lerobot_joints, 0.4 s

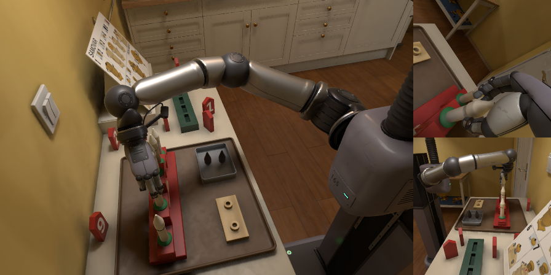R joints 112 34 73 63 -37 -83 -73, 545 -91 181, 0 0 -100, -17 99 0, 30, tips 13 18 105, 20 60 105, 5 60 105, -8 34 55. Torso joints 689. Base. Camera 471 297 666, -10 -72 -68, -98 20 -6
{"j1.pos": 112.0, "j2.pos": 34.0, "j3.pos": 73.1, "j4.pos": 63.3, "j5.pos": -36.6, "j6.pos": -83.0, "j7.pos": -73.2, "grip.pos": 37, "thumb_x.pos": 12.8, "thumb_y.pos": 18.0, "thumb_z.pos": 104.6, "index_x.pos": 20.4, "index_y.pos": 60.4, "index_z.pos": 105.5, "middle_x.pos": 5.0, "middle_y.pos": 60.1, "middle_z.pos": 104.8, "ring_x.pos": -8.2, "ring_y.pos": 33.9, "ring_z.pos": 55.3, "t1.pos": 688.6, "forward.pos": 0.0, "left.pos": 0.0, "turn_left.pos": 0.0}

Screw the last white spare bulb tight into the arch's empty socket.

{"j1.pos": 112.0, "j2.pos": 33.6, "j3.pos": 73.1, "j4.pos": 62.7, "j5.pos": -36.6, "j6.pos": -83.2, "j7.pos": -73.2, "grip.pos": 23, "thumb_x.pos": 12.8, "thumb_y.pos": 24.0, "thumb_z.pos": 104.6, "index_x.pos": 19.4, "index_y.pos": 54.4, "index_z.pos": 105.5, "middle_x.pos": 5.0, "middle_y.pos": 56.1, "middle_z.pos": 105.8, "ring_x.pos": -8.2, "ring_y.pos": 33.5, "ring_z.pos": 54.5, "t1.pos": 688.6, "forward.pos": -0.1, "left.pos": 0.1, "turn_left.pos": 0.0}
